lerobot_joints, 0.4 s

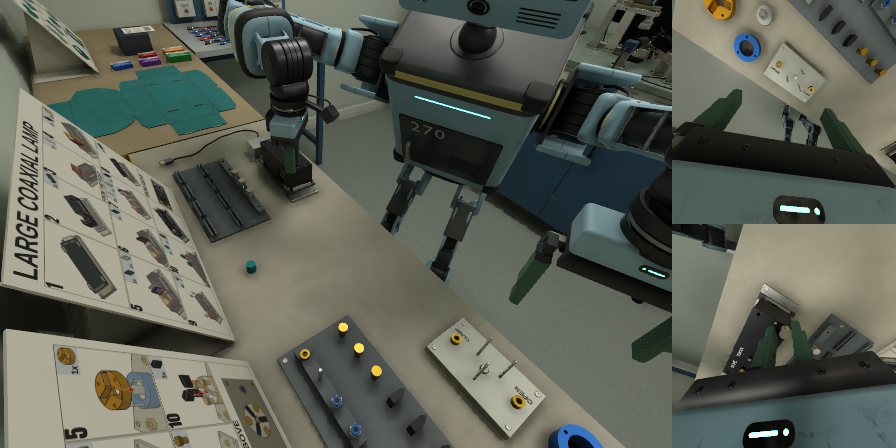R joints 149 54 -105 119 -73 89 131, 442 -241 940, -1 0 -100, 93 38 -1, 21. L joints 144 32 -92 64 102 -107 33, 617 273 1049, 0 0 -100, 0 -100 0, 110. Torso joints 323. Base. Camera 912 132 1349, -63 -34 -70, -52 85 6
{"right_j1.pos": 149.0, "right_j2.pos": 53.6, "right_j3.pos": -104.8, "right_j4.pos": 119.1, "right_j5.pos": -72.8, "right_j6.pos": 88.7, "right_j7.pos": 131.1, "right_grip.pos": 19, "left_j1.pos": 144.1, "left_j2.pos": 32.5, "left_j3.pos": -92.1, "left_j4.pos": 63.6, "left_j5.pos": 102.1, "left_j6.pos": -106.5, "left_j7.pos": 32.6, "left_grip.pos": 100, "t1.pos": 323.3, "forward.pos": 0.0, "left.pos": 0.0, "turn_left.pos": 0.0}

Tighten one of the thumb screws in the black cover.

{"right_j1.pos": 143.8, "right_j2.pos": 54.3, "right_j3.pos": -98.4, "right_j4.pos": 118.9, "right_j5.pos": -74.5, "right_j6.pos": 91.9, "right_j7.pos": 76.0, "right_grip.pos": 19, "left_j1.pos": 144.1, "left_j2.pos": 32.5, "left_j3.pos": -92.1, "left_j4.pos": 63.6, "left_j5.pos": 102.1, "left_j6.pos": -106.5, "left_j7.pos": 32.6, "left_grip.pos": 100, "t1.pos": 323.5, "forward.pos": 0.0, "left.pos": -0.1, "turn_left.pos": 0.0}
